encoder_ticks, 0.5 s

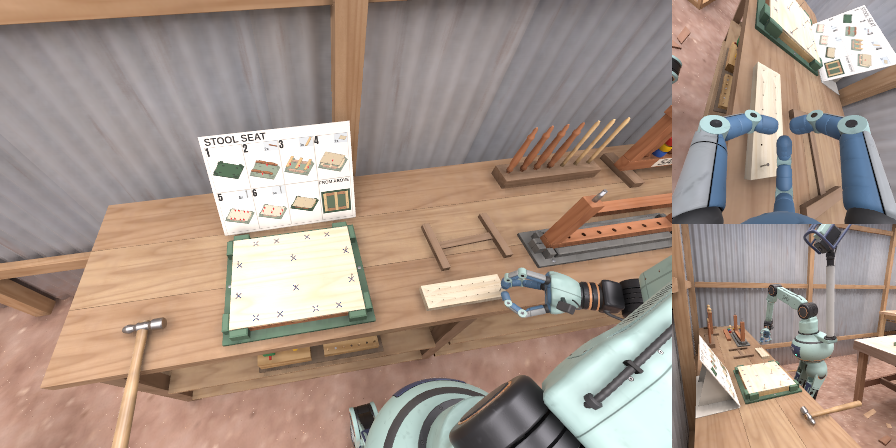R joints 68 60 102 48 80 -98, 261 -254 875, 44 79 -42, 90 -35 27, 15, tips 0 -16 133, 14 8 133, -14 8 133. Torso joints 309. Base. Head -10 54. Camera 42 198 1552, 58 -10 -81, -17 -99 0
2826,2728,3207,2598,2953,937,15,0,-16,133,14,8,133,-14,8,133,309,0,0,2048,1937,2666

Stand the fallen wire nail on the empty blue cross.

2694,2554,3320,2376,2645,1189,15,0,-15,133,13,7,133,-14,8,133,309,0,0,2048,1937,2666
